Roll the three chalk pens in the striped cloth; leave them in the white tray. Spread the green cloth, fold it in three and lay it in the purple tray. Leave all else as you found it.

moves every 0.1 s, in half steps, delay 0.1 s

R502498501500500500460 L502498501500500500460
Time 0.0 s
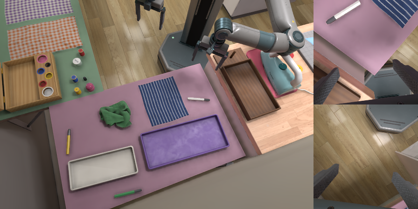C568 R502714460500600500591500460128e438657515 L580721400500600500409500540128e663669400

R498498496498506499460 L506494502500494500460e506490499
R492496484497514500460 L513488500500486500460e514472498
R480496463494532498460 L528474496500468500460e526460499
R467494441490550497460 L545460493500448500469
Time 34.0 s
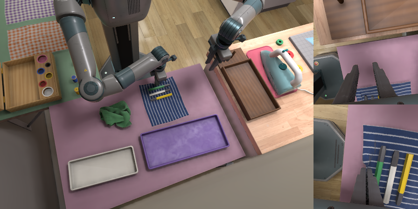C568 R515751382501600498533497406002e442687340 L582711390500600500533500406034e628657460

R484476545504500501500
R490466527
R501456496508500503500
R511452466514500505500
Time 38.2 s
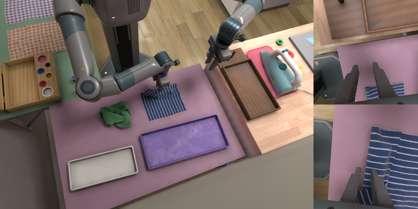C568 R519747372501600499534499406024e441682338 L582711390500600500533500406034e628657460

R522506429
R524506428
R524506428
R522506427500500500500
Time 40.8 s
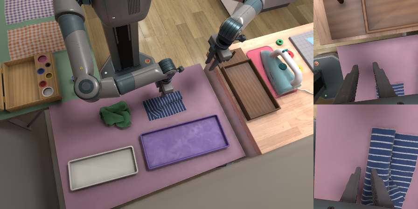C568 R522745363500600500534500406024e441678337 L582711390500600500533500406034e628657460

R506514475
R510508456
R517508440
R520508433
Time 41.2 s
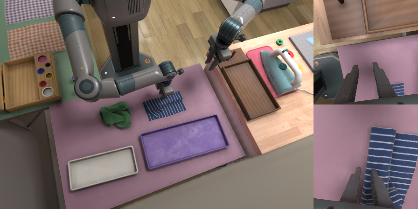C568 R523747360500600499533499406024e441679337 L582710390500600500533500406034e628657460

R521508428
R521510428
R521510428
R521510428
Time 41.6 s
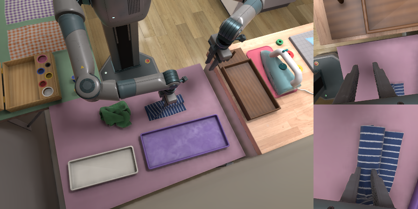C568 R527747349501600500533500406024e442677337 L582711390500600500533500406034e628657460

R521510428
R521508428
R520506433
R515492449
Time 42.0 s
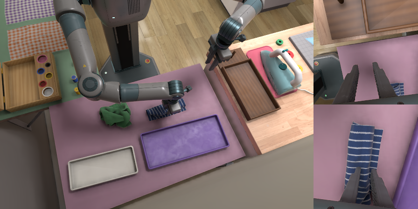C568 R531747338500600501533501406024e446676338 L582711390500600500533500406034e628657460

R507474473
R494462508
R483454540
R476462562
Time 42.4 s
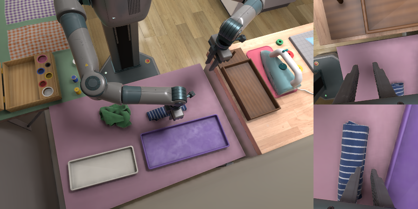C568 R533744332500600501533501406024e448673338 L582711390500600500533500406034e628657460

R474476568e482502494
R480488550e491510498
hold
hold
